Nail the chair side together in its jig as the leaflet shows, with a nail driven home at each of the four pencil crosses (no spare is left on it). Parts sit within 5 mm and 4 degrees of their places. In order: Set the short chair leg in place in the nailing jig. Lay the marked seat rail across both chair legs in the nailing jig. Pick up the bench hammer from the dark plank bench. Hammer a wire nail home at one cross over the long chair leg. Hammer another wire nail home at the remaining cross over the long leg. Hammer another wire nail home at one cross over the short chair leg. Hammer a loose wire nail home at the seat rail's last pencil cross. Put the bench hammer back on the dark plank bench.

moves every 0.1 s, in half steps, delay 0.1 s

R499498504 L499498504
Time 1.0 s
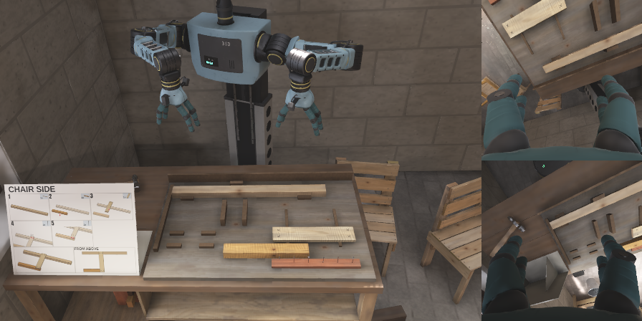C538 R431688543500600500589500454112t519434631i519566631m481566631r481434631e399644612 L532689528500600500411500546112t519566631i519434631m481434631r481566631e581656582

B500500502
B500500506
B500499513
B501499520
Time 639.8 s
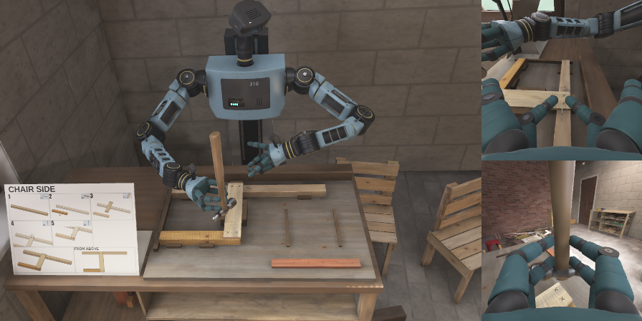C538 R466724482577500436436500423016t518484630i519517630m481517630r481483630e393730587 L490731535406534501501500600112t519591616i519409617m481487631r481513631e599724585

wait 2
L496502499500498500500
L489508488501492496500
L480516475501482493500e490486481
L470520458501472490500e485476471
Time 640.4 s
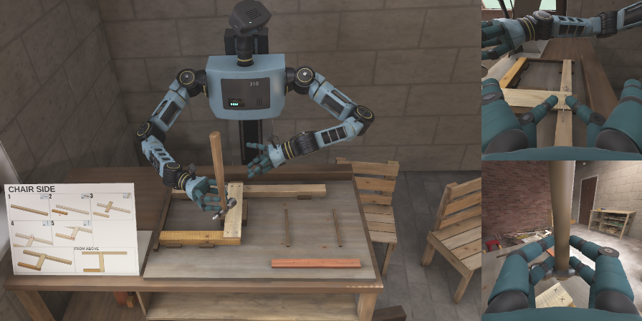C538 R467724482577500436436500423016t518484630i519517630m481517630r481483630e393730587 L488733533407536497497499600112t519591616i519409617m481487631r481513631e598724583

L462522446497464492500e483464464
L457516440493458496500e481452460
L455506438487458502500e478442458
R500496503 L459492446481466510500e475430458
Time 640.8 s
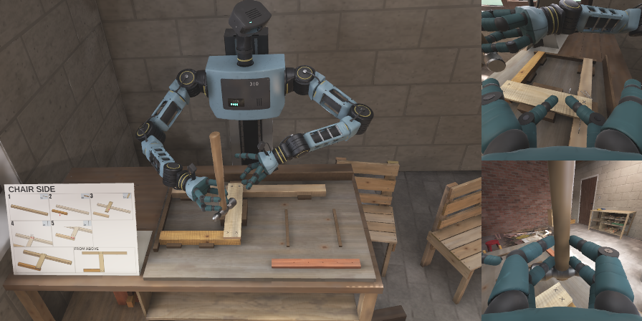C538 R466725482577500436436500423016t518484630i519517630m481517630r481483630e393730587 L482736523410538478477502597112t519591616i519409617m481487631r481513631e596719578

L463480463477478517500e476418461
Re504500495 L469474487476494522500e478410468
L479476516480512523500e477404475
L493486539489528516500e477406483
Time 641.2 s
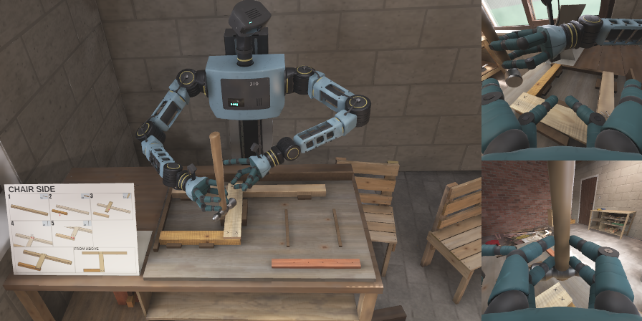C538 R466725482577500436436500423016t518484630i519517630m481517630r481483630e393730587 L475733516409523464466511593112t519591616i519409617m481487631r481513631e591701571

L512502560498540506500e484406494
L531520571507546495500e482406500
L548530570515546486500e486416507
L559534561518540479500
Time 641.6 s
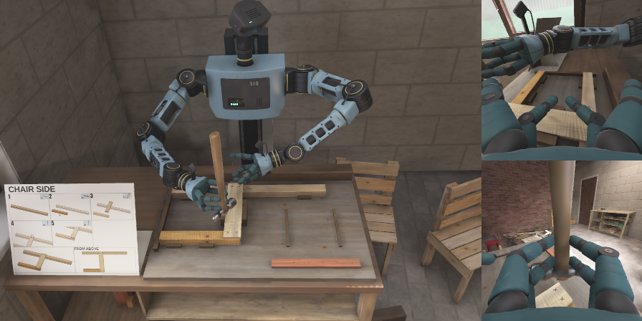C538 R466725482577500436436500423016t518484630i519517630m481517630r481483630e393730587 L478734526403521485487511599112t519591616i519409617m481487631r481513631e589689570

L559530548520530477500
L547524535514520480500
L527512521508512488500
L511504509
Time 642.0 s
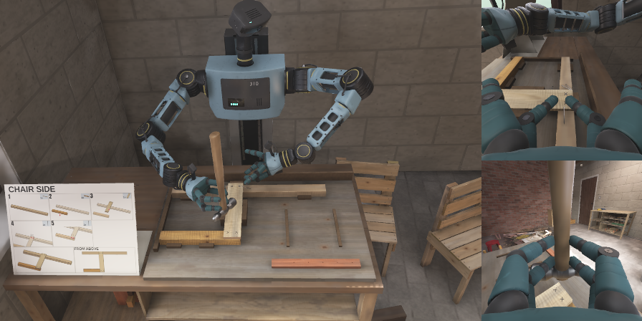C538 R467724482577500436436500423016t518484630i519517630m481517630r481483630e393730587 L487739535406533504505501600112t519591616i519409617m481487631r481513631e588678573

L502500504
hold
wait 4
L497498503
hold
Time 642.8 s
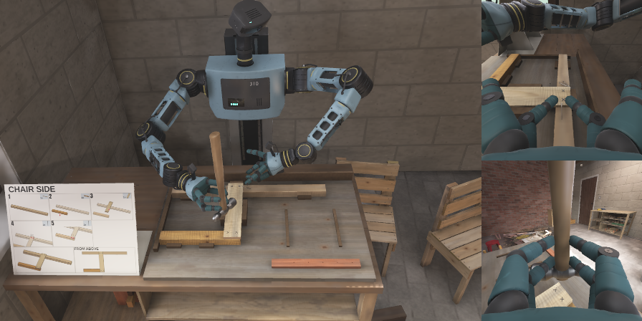C538 R467725482577500436436500423016t518484630i519517630m481517630r481483630e393730587 L488740535406534506506500600112t519591616i519409617m481487631r481513631e587677573

hold
L500498503
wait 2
L499508504
L497520503502500501500
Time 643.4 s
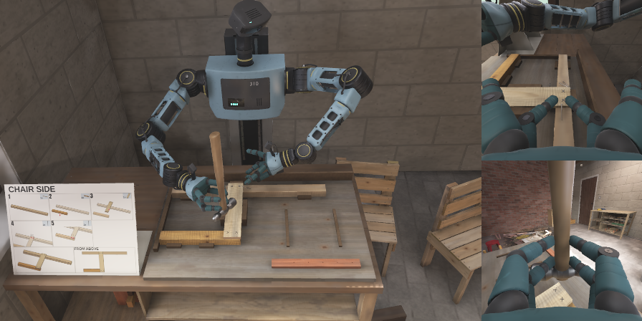C538 R467724482577500436436500423016t518484630i519517630m481517630r481483630e393730587 L488740535406534506506500600112t519591616i519409617m481487631r481513631e587677573

L495538503502500504500
L492550501
L493552502499500504500
L495546503500500503500
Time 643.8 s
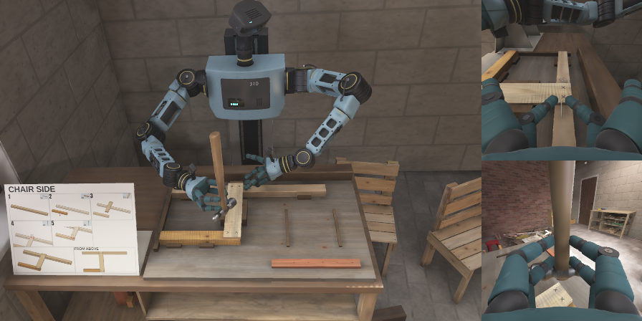C538 R467725482577500436436500423016t518484630i519517630m481517630r481483630e393730587 L487747535406532507507500600112t519591616i519409617m481487631r481513631e586681570

L496532505
L499520504
hold
hold
